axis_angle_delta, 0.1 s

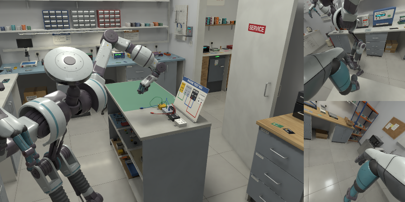R 386 -559 1402, 0 0 -100, 100 0 0, 119, tips 21 -14 152, 30 130 154, 6 130 155. L 212 661 1168, -34 6 -94, 17 99 0, 11, tips 24 -36 133, 26 -81 135, 8 -54 92. Base. Camera 997 -939 1825, -37 85 -38, 92 40 0

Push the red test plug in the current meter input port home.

right position: 0.1 0.2 0.1; rotation: -0.93 0.38 0.00 0.1; thumb: 0.0 0.0 0.0
left position: 1.2 3.9 -3.7; rotation: -0.04 -0.94 -0.34 0.2; gripper: 1.1; thumb: 0.0 0.0 0.0; index: 0.0 -0.1 0.0; middle: 0.0 0.0 0.0
base: 0.0 0.0 0.0
